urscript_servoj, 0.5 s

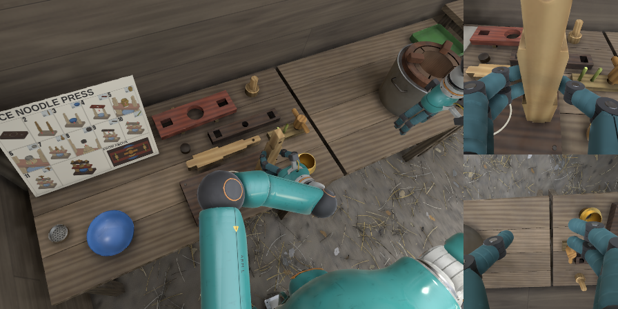R joints -6 109 55 98 -70 109 113, 395 -459 350, 0 0 -100, 0 100 0, 64, tips 0 -41 146, 12 40 147, -12 40 147. L joints 129 14 -101 104 -139 97 37, 515 -115 192, 89 2 -46, 2 -100 -1, 32, tips 0 25 145, 12 -24 146, -12 -24 146. Torso joints 388. Base. Camera 219 240 1020, 37 -26 -89, -42 -90 9
servoj([-0.1035, 1.8985, 0.9647, 1.7029, -1.2146, 1.8998, 1.9705]) # right
rq_move(126) # right
set_thumb([0.000, -0.041, 0.146]) # right
set_index([0.012, 0.040, 0.147]) # right
set_middle([-0.012, 0.040, 0.147]) # right
servoj([2.2527, 0.2419, -1.7642, 1.8133, -2.4191, 1.6844, 0.6419]) # left
rq_move(191) # left
set_thumb([0.000, 0.025, 0.145]) # left
set_index([0.012, -0.024, 0.146]) # left
set_middle([-0.012, -0.024, 0.146]) # left
set_torso([0.388])
set_base([0.000, 0.000, 0.0000])

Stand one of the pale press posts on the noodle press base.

rq_move(125) # right
servoj([2.2380, 0.2320, -1.7776, 1.8042, -2.4332, 1.6810, 0.6511]) # left
rq_move(220) # left
set_thumb([0.000, 0.001, 0.136]) # left
set_index([0.012, -0.005, 0.140]) # left
set_middle([-0.012, -0.005, 0.140]) # left
set_base([0.000, 0.000, 0.0001])
